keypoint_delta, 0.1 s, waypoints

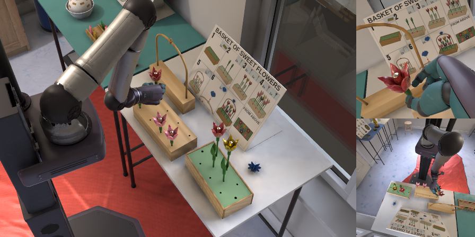R -87 1319 1219, 7 57 82, 100 0 -9, 8, tips 15 30 124, 15 64 125, 6 43 75, -10 40 66, -22 39 59. Base. Camera 2284, 0 78 62, 100 0 0

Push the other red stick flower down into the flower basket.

R501502512511502499494502500t500507500i501492500m500500500r500500500l500500500 B499501500
